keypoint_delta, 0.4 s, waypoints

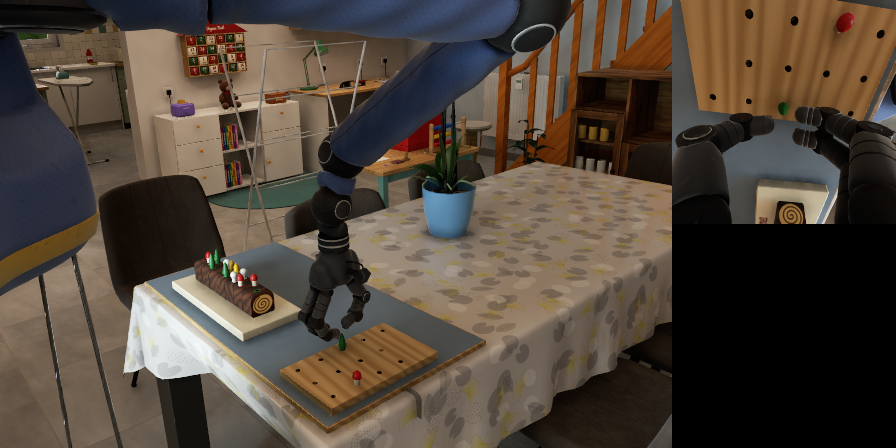R -22 600 1052, 0 100 1, -74 1 -67, 23, tips 0 -23 159, 15 22 160, -15 22 160. Camera 670, -1 34 94, 100 4 0

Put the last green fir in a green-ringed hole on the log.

R500531500504501503497501497t500500500i500500500m500500500
